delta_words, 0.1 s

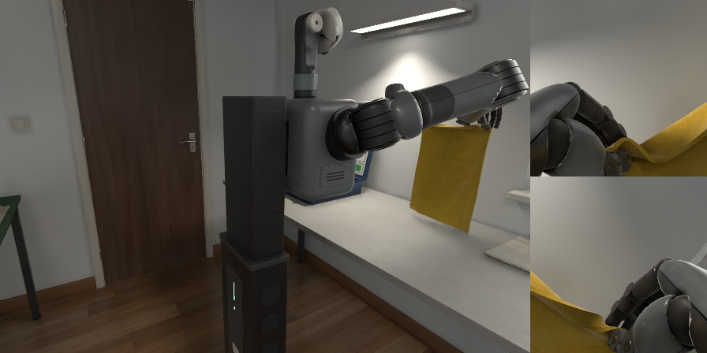R 827 113 1161, 41 86 31, 69 -51 51, 0, tips 15 45 120, 25 60 125, 6 62 124, -13 55 121. L 707 106 1359, 48 85 21, -77 53 -37, 0, tips 18 -46 120, 25 -60 125, 6 -61 126, -13 -54 121. Base. Camera 561, 0 26 97, 100 0 0

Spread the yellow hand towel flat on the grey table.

R left 19 down 20 near 11 tipaway 0t505521489i498480492m500492496r500500500 L left 18 down 20 near 10 tipaway 0t502479489i499518493m500511495r500500500 B500500500
